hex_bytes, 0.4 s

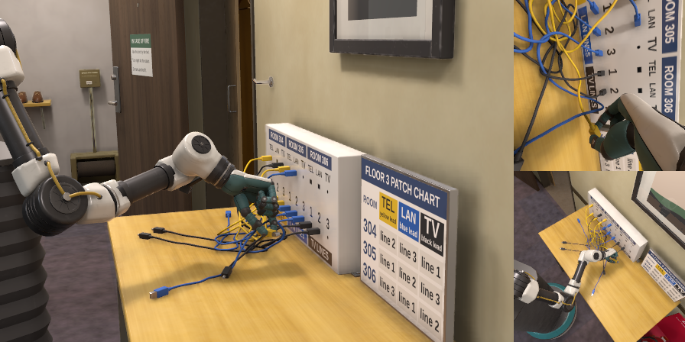R 15 404 1430, 40 78 -48, 76 0 65, 3, tips 16 34 124, 16 59 125, 6 45 63, -10 43 56, -22 42 51. Base. Camera 496, 0 19 98, 100 2 0

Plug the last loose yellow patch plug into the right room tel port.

7FB89B6B35FE803566FFF800800800800800800800800800800800800800800800800800800
